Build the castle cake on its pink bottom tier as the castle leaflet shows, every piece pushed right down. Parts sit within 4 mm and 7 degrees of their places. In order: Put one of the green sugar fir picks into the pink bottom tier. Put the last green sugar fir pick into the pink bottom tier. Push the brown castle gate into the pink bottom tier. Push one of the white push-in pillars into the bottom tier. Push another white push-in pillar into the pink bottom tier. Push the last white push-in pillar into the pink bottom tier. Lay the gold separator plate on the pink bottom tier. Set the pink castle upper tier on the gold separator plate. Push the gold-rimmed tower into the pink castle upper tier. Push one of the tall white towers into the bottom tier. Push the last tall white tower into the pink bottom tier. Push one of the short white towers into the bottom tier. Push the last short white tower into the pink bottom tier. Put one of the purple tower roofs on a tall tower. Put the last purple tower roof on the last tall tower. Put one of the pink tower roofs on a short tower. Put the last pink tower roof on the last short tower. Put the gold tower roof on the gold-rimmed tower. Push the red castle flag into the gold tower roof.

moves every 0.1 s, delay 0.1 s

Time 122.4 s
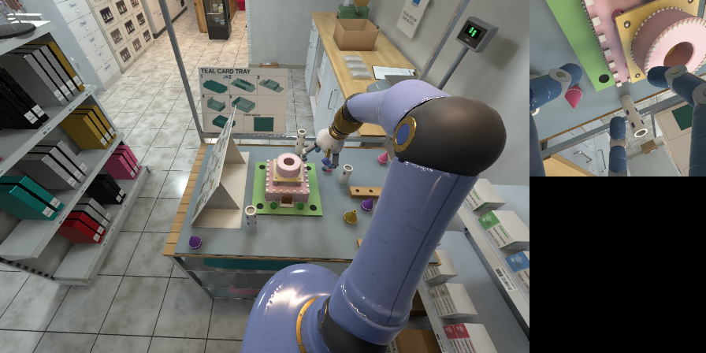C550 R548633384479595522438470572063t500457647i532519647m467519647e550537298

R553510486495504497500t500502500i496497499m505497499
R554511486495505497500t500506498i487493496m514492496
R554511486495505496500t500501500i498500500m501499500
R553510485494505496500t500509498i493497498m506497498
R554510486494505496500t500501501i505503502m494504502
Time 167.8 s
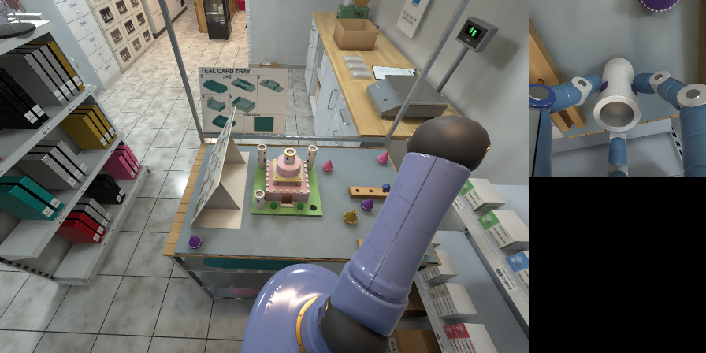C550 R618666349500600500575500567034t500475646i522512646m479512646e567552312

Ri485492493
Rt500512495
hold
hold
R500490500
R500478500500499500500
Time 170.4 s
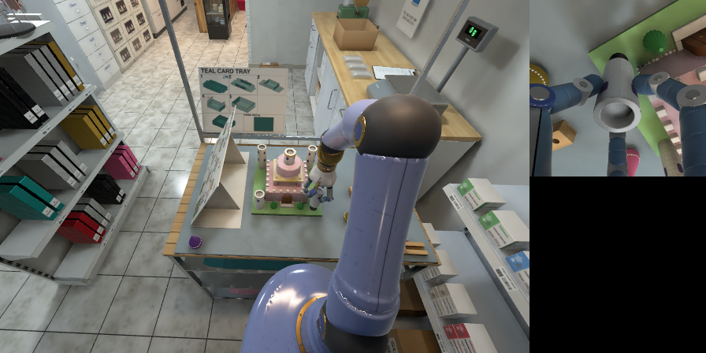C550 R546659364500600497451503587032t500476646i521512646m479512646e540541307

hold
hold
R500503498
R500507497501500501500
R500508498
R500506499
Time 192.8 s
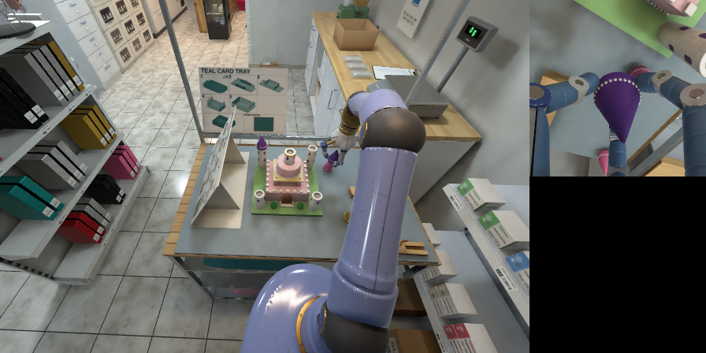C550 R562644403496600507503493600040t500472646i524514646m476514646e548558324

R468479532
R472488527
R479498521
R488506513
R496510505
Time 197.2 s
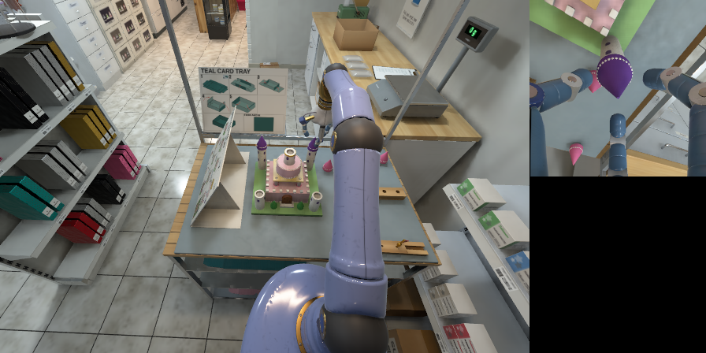C550 R550631417495600508502492600057t500463647i531518646m469518646e545567331

R548497501502501507500
R549516501502501507500
R535535501503501508500
R520548500503501508500
R508552500503501506500
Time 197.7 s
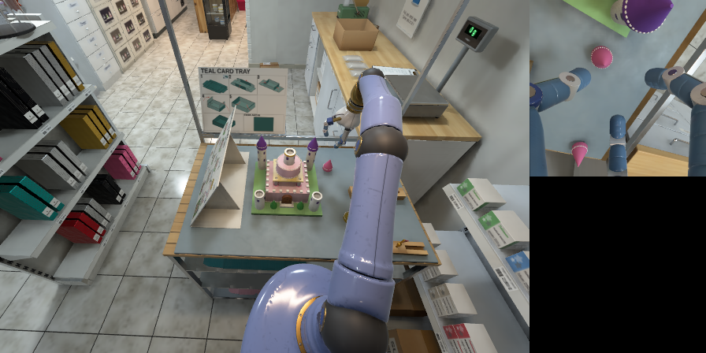C550 R568639418483598512505489599058t500463647i532519646m468518646e557572332

R503551500503501505500
R500539499502501503500
R500526499
R499512500
hold
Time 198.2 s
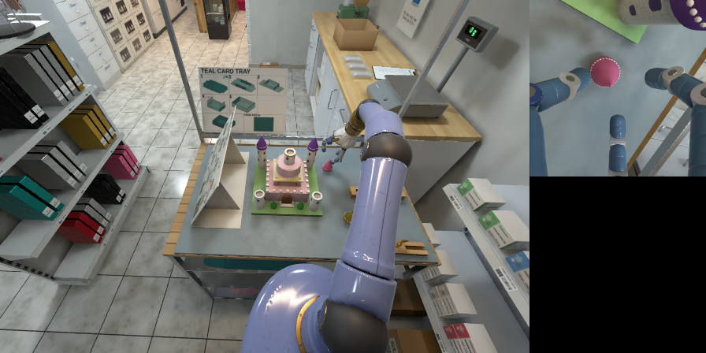C550 R570660418477596515507487599058t500463647i532519646m468518646e562578333

R500500500
hold
R500501500
R501507499
R501514499
R501522500
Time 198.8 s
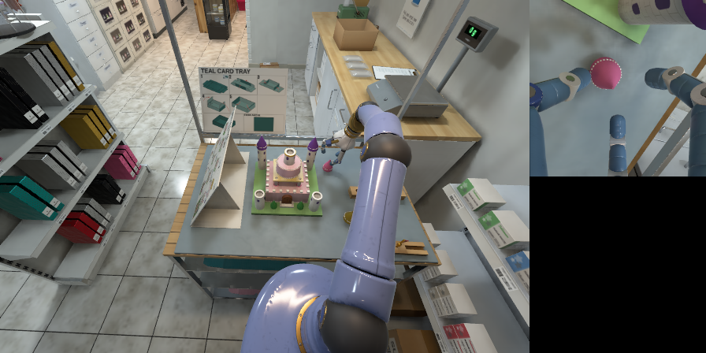C550 R570662418477596515507486599058t500463647i532519646m468518646e562578333

R500526500
R500528500
R500527500
R500523500
R500517500
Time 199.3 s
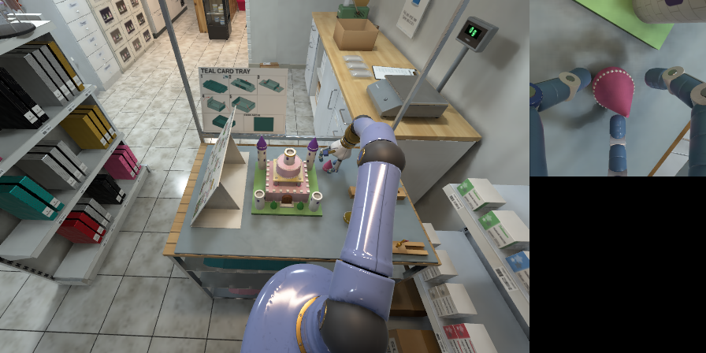C550 R570675418477596515507487599058t500463647i532519646m468518646e563585335

R500509499
hold
hold
Rt500503500i498499500m502499500
Rt500508500i494496500m507496500
Rt500511500i490494500m510494500
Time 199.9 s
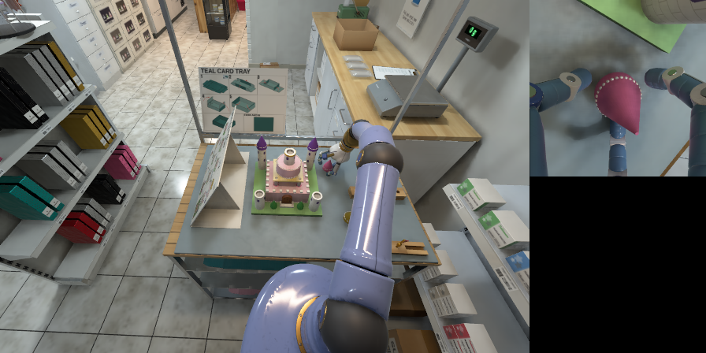C550 R570679418477596515507486599053t500466647i530518646m470517646e564587336

Rt500502500i499499500m501500500
R500500500t500505498i494496498m506496498
Rt500508497i490494496m511494496
Rt500512496i486492495m515492495
hold
Rm512492495
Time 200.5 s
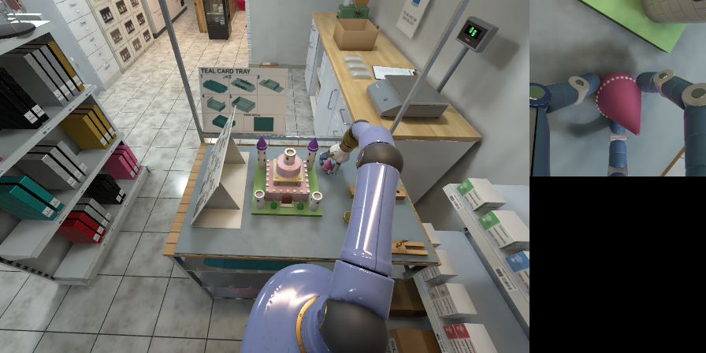C550 R570679418477596515507486599040t500473646i525514646m476515646e564587336

hold
hold
R500491500
R500480500
R499466498
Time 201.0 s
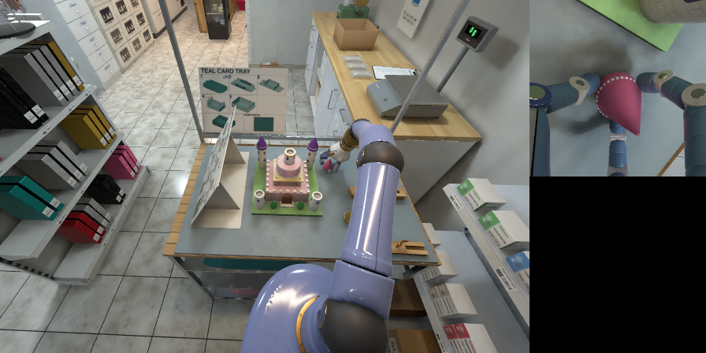C550 R570675418477596515507486599040t500473646i524514646m476514646e564585335

R498457496500501500500
R494452489500502500500
R490452481499502500500
R484460471499502500500
R479470462499503500500
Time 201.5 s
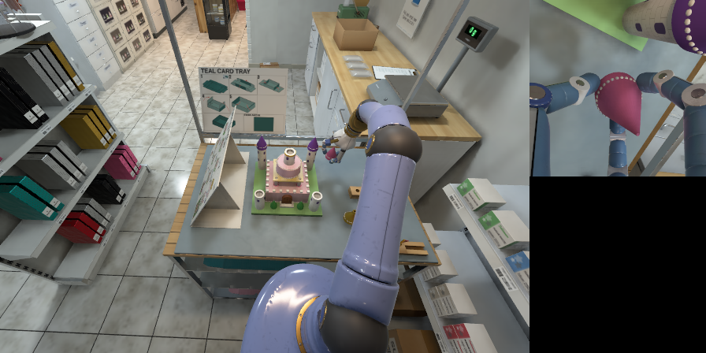C550 R567654412478596516509486599040t500473646i524514646m475514646e561570329

R475481456499503501500
R473490453499502501500
R473496452499503500500
R473498452499503500500
R473499452499503500500
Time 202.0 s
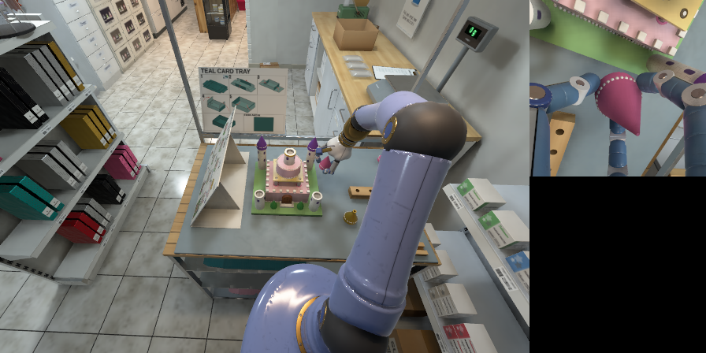C550 R554647388479596517515486598040t500473646i524514646m475514646e554546311

R473499452498503501500
R471499452498503501500
R469499454499503500500
R463499459499502500500
R457499467499502500500
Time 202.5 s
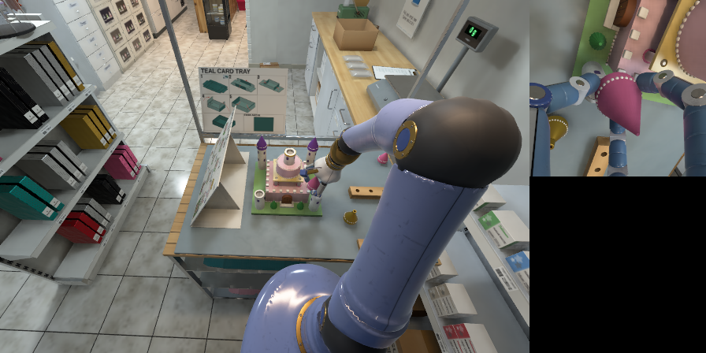C550 R539646364480596518520486597040t500473646i524514646m475514646e545534292

R452499480499503500500
R448498493499503501500
R447498504499502501500
R447498512499502500500
R449498516500502500500
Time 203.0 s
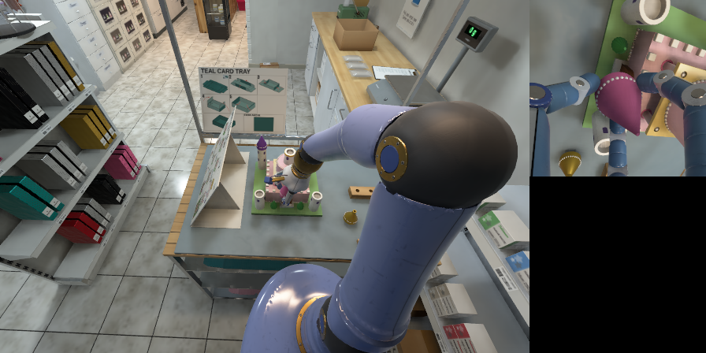C550 R510645359481597518525487596040t500473646i524514646m475514646e535532287

R452500516500502501500
R464507512
R477513508501501501500
R489514504
R497511501
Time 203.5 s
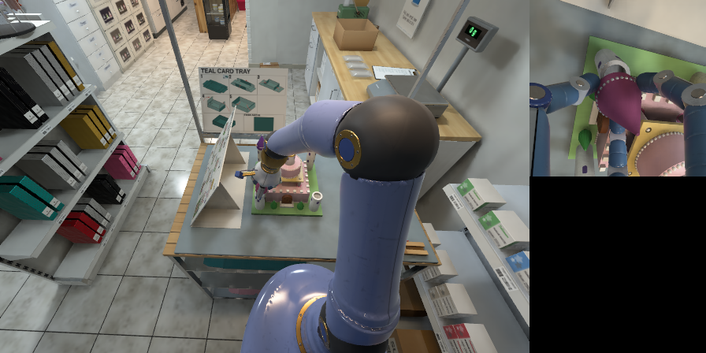C550 R493649364481596519528487595040t500473646i524514646m475514646e529535294

R500506500500500500500
hold
hold
hold
R499504501501500500500
R497507501502500500500
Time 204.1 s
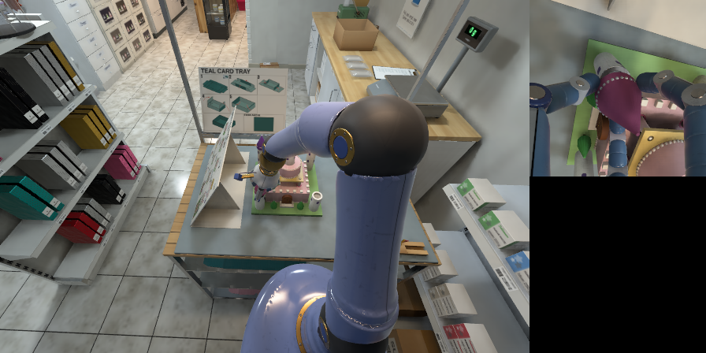C550 R493651364481596519528487595040t500473646i524514646m475514646e528536297

R497507501
R499506500
R500506500
R500506500
R500507500
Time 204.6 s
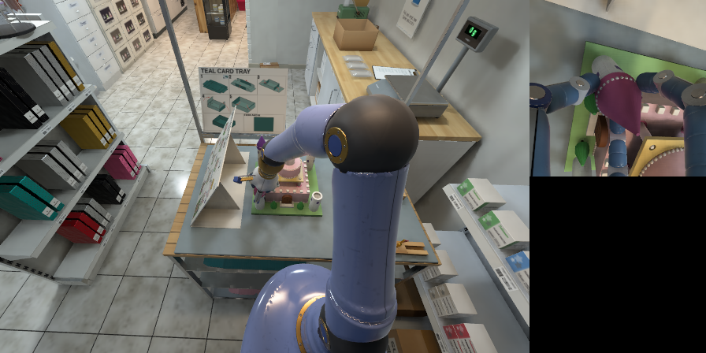C550 R492655365481596520528485595040t500473646i524514646m475514646e527537299

R500508500
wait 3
R500502500
R500501500t500507498i491494497m509494496
Rt500502499i497498499m503498499
Rt500499500i501500500m499500500
Rt500499500i501501500m499501500
Rt500498500i501501500m499501500
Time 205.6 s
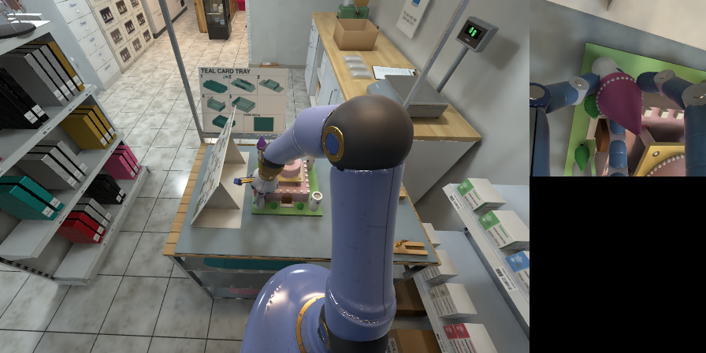C550 R492657365481596520528485595042t500472646i525515646m475515646e527538300

Rt500498500i502501500m498501500
Rt500495500i504502500m496502500
Rt500495500i504502500
hold
Rt500498501m498501501
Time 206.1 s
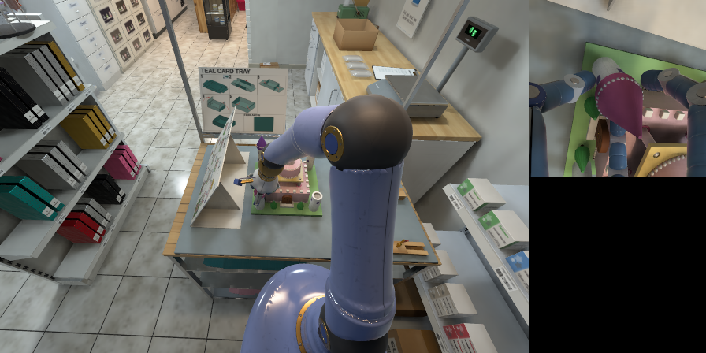C550 R492657365481596520528485595051t500467646i529517646m471517646e527538300

hold
hold
R500490500i500500501
R500480500
R500469500
R501460500t500498500i502501500m498501500
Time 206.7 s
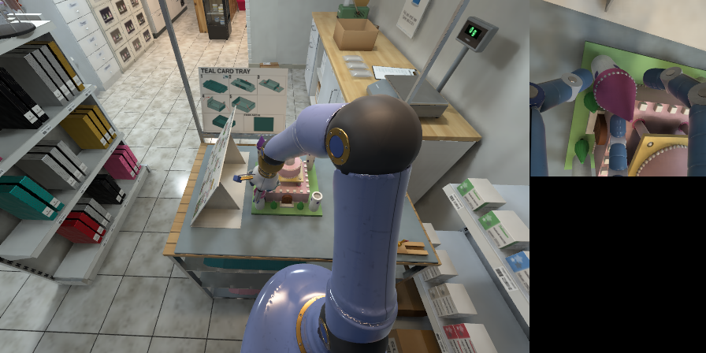C550 R492651365481596520528485595055t500465647i531518647m469518647e528537298

R508455502500499499500
R518457503501498497500
R533472506502497496500
R546489509502496495500
R553500511503495495500
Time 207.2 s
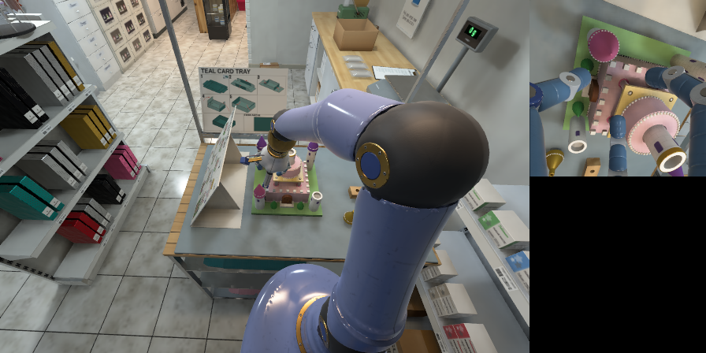C550 R502632367484596522524482595059t500463647i533519647m467519647e532531286

R554504511503495494500
R554505510503495493500
R554506510504494493500
R553506511504494493500
R554506513504494492500
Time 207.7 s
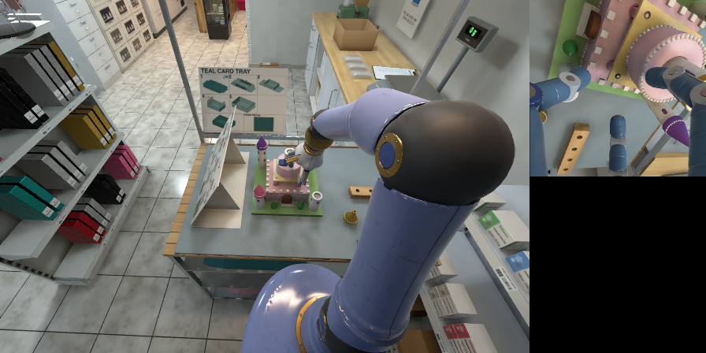C550 R531635373492596527512474596059t500463647i533519647m467519647e537531286

R553506515503494491500
R552506516503494491500
R552505518504494491500
R550505519504494491500
R549505522504493491500
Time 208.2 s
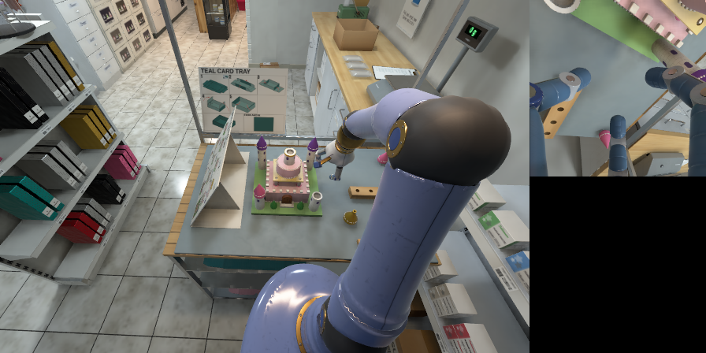C550 R559638382503594533496467594059t500463647i533519647m467519647e543534293

R549505524503493491500
R549505526503494491500
R547505527504494491500
R546505529504494490500
R545505530503494490500
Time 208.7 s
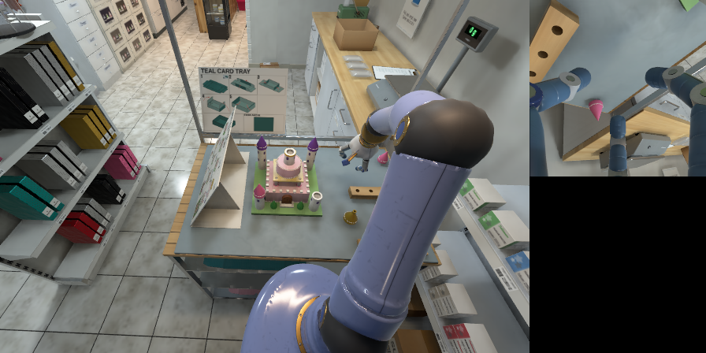C550 R585641395513591538479465591059t500463647i533519647m467519647e553541303

R545504532503494491500
R545504532503494491500
R545504531503494491500
R544504532502494491500
R544505532502495491500
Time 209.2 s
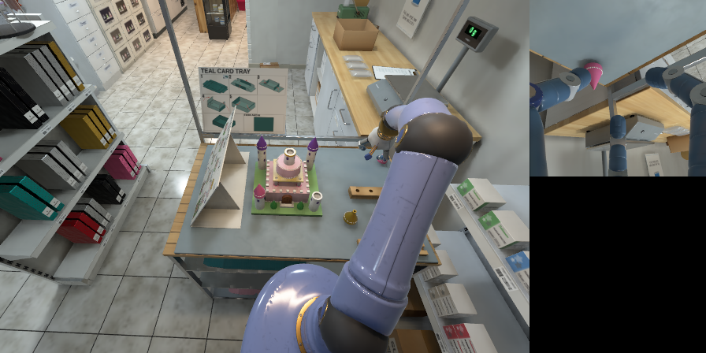C550 R609643411522587543463466587059t500463647i533519647m467519647e564553315

R544505532503496492500
R544506532503496493500
R543509532502496493500
R534520526502496493500
R523530519502497494500
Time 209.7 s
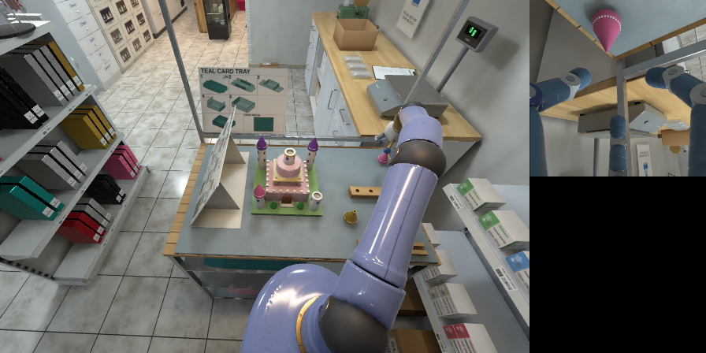C550 R632647428529583547452470583059t500463647i533519647m467519647e575577326

R513529511
R505522505
R500512502501500499500
hold
hold
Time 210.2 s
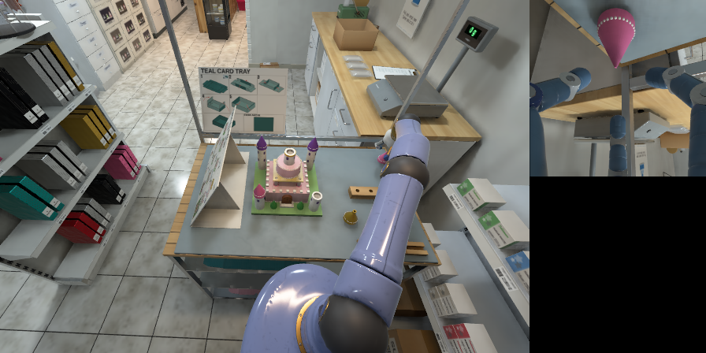C550 R638658431532581549449471581059t500463647i533519647m467519647e579592331

hold
hold
R500507499
R501516499
R501523499
R500527499
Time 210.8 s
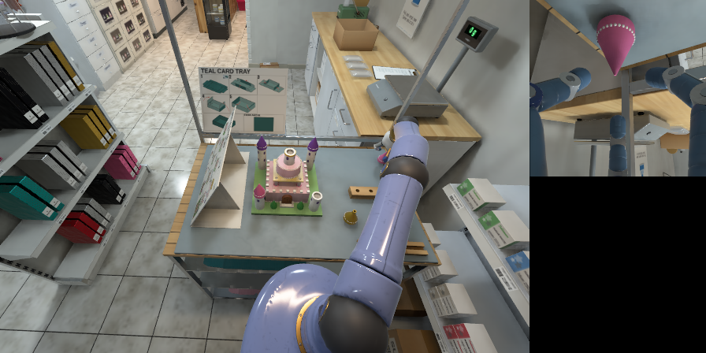C550 R638663431532581549449471581059t500463647i533519647m467519647e579595331

R500528499
R500529500
R500524500
R500518500
R500509500
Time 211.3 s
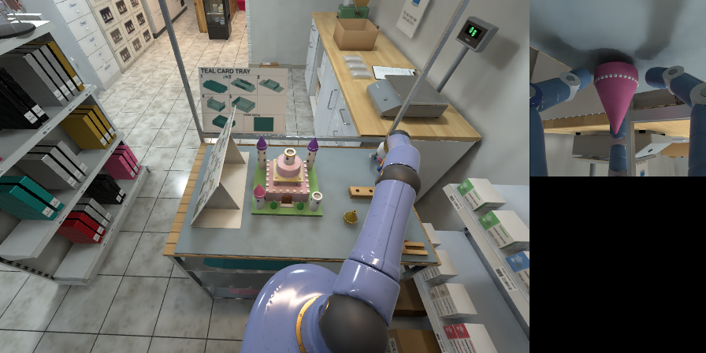C550 R638677431532581549450471581059t500463647i533519647m467519647e580603332

R500503500
Rt500499500
Rt500502500i498498500m503498500
Rt500508500i493495500m508495500
Rt500511500i490493500m511494500
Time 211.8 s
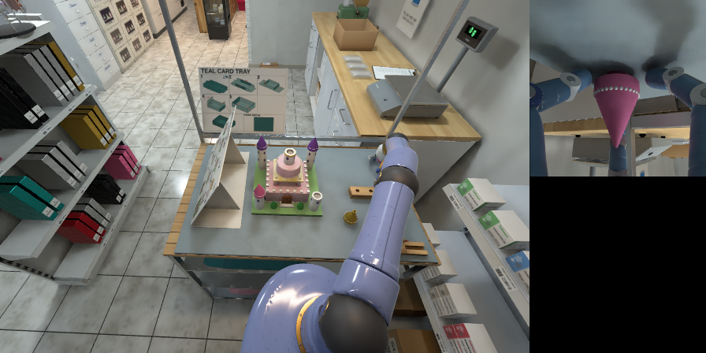C550 R638678431532581549449471581058t500464646i532519647m468519647e580603332

Rt500504499i495496499m505497498
Rt500507498i490493497m511494496
Rt500510496i487491494m514492494
Rm513493496
hold
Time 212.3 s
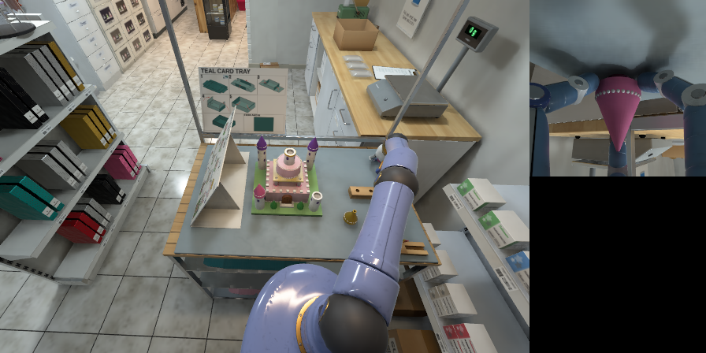C550 R638678431532581549449471581041t500472646i525515646m476514646e580603332

Rm511494496
hold
Rm511493495
R500498500
R500491500
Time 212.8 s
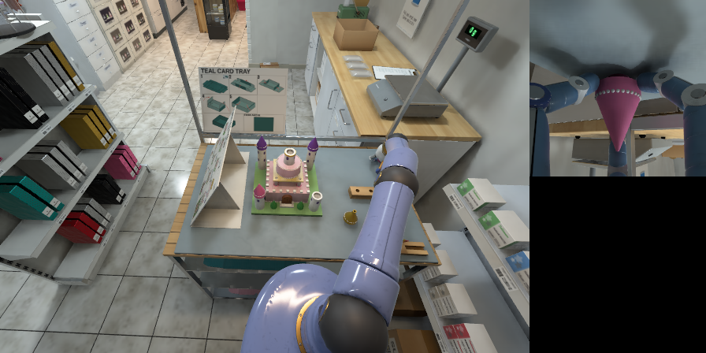C550 R638678431532581549450471581040t500472646i525515646m476513646e580603332

R497482498
R486477490
R474476481
R464479474499501501500
R459484470
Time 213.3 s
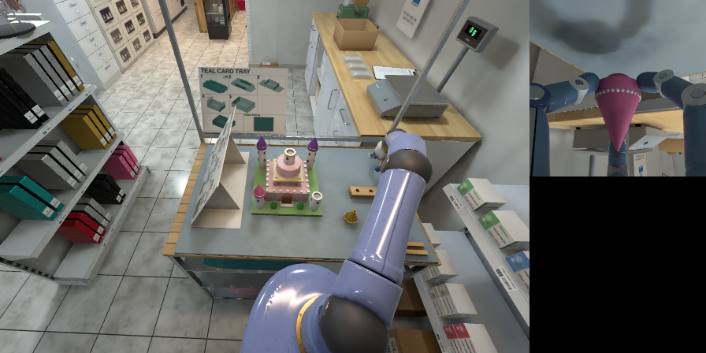C550 R630669426532581549449471581040t500472646i525514646m476513646e577587330

R457487469498501501500
R456487468498502501500
R456487468498502501500
R456488469498501501500
R456488469498501501500m510494497
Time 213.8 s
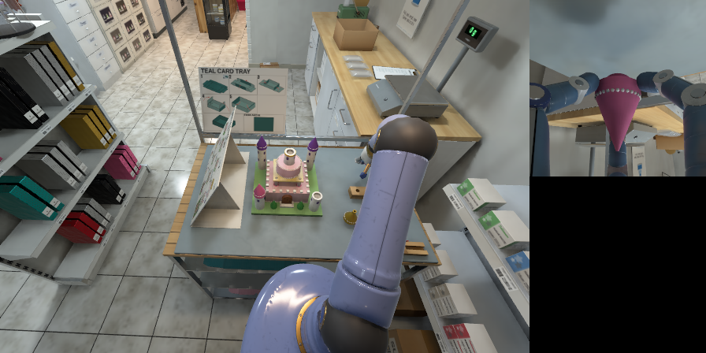C550 R606661407532582547452471583040t500472646i525514646m476513646e556558322

R457488469498502501500
R456488469498502501500
R456487470498502501500
R457488470497502501500
R457488470
